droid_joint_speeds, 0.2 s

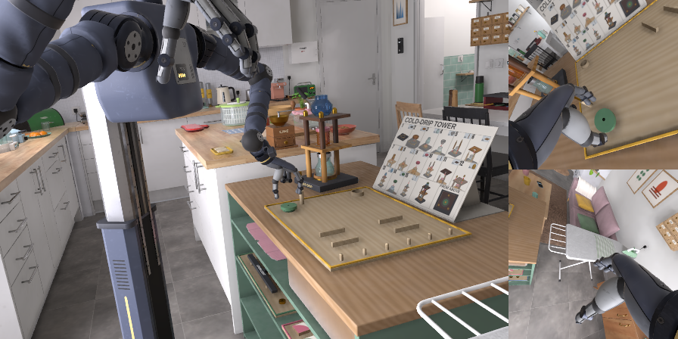R joints -18 69 60 117 81 -98 8, 374 -500 499, 0 0 -100, 100 0 0, 96, tips 15 -12 123, 21 106 124, 4 106 125, -13 107 122, -28 104 102. L joints 51 63 -122 123 -3 -80 139, 302 321 73, 1 -1 -100, -79 -62 0, 69, tips 15 -5 124, 23 -89 125, 6 -89 125, -10 -40 66, -22 -39 60. Torso joints 876. Base. Camera 564 -992 496, -27 93 -24, 96 25 -9

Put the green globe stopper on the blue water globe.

[0.00, 0.00, 0.00, 0.00, 0.00, 0.00, 0.00, 0.00, 0.000, 0.000, 0.000, 0.000, 0.000, 0.000, 0.000, 0.000, 0.000, 0.000, 0.000, 0.000, 0.000, 0.000, 0.000, -0.01, 0.00, 0.00, -0.03, -0.01, 0.02, 0.01, 0.28, 0.000, 0.000, 0.000, 0.000, 0.000, 0.000, 0.000, 0.000, 0.000, 0.000, 0.000, 0.000, 0.000, 0.000, 0.000, 0.000, 0.000, 0.000, 0.00]
